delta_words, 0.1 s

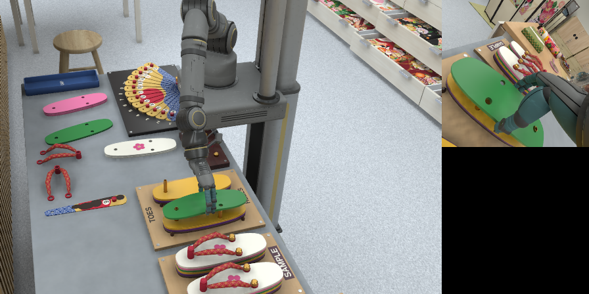R 2 913 992, -1 100 -1, 33 -1 -94, 74, tips 12 -4 104, 18 83 105, 3 84 106. Base. Camera 984, 3 60 80, 100 -5 0

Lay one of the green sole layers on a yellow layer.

R down 17 close 15t500504501i500497501m500499500 B500500500
